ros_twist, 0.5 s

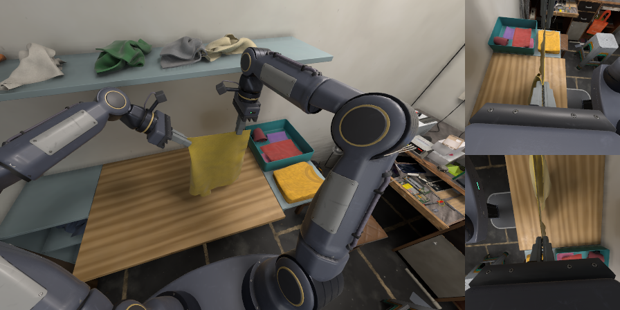R 499 -175 1188, 0 20 -98, 100 1 0, 2. L 494 8 1184, 1 -68 -73, -100 -1 0, 3. Base. Camera 50 -22 1570, 65 -19 -73, -28 -96 0

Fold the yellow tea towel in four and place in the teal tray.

right_twist: {linear: {x: -0.001, y: 0.000, z: 0.002}, angular: {x: 0.00, y: 0.00, z: 0.00}}
right_gripper: {position: 0.005}
left_twist: {linear: {x: 0.000, y: 0.001, z: 0.002}, angular: {x: 0.00, y: 0.00, z: 0.00}}
left_gripper: {position: 0.002}
cmd_vel: {linear: {x: 0.000, y: 0.000}, angular: {z: 0.000}}
